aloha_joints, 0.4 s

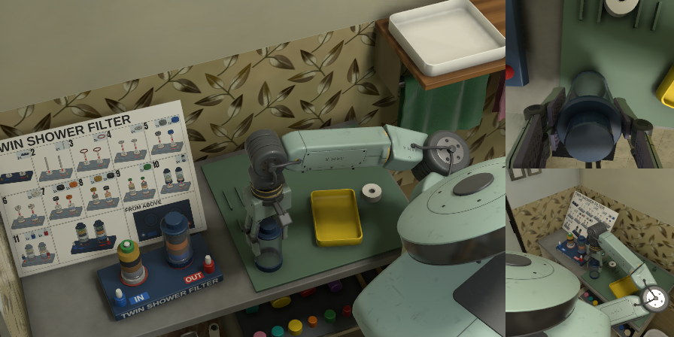R joints 62 104 -66 121 -65 102 -101, 596 11 91, 0 0 -100, -25 -97 0, 56. Torso joints 606. Base. Camera -268 741 1443, 55 -44 -71, -66 -75 -3
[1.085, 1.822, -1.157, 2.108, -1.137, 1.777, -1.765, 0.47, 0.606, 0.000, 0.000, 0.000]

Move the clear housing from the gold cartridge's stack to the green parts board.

[1.084, 1.822, -1.162, 2.108, -1.137, 1.777, -1.766, 0.62, 0.605, 0.000, 0.000, 0.000]
